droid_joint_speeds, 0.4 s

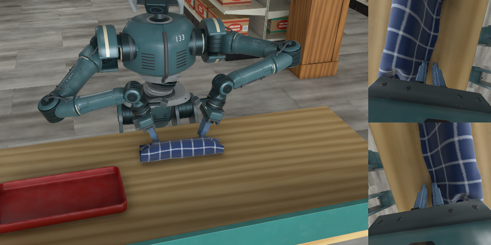R joints 56 43 -62 127 -103 88 -13, 347 -84 34, 0 34 -94, 100 -2 0, 14. L joints 94 48 -104 125 -89 60 -15, 354 91 35, 0 -34 -94, -100 1 0, 14. Torso joints 360. Base. Camera 1722 -319 944, -83 21 -52, 24 97 1

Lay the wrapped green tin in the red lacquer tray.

[0.08, -0.02, 0.05, 0.03, 0.09, 0.07, 0.06, 0.51, 0.07, 0.04, 0.06, 0.05, 0.09, 0.07, 0.00, 0.87, 0.000, 0.000, 0.000, 0.000]
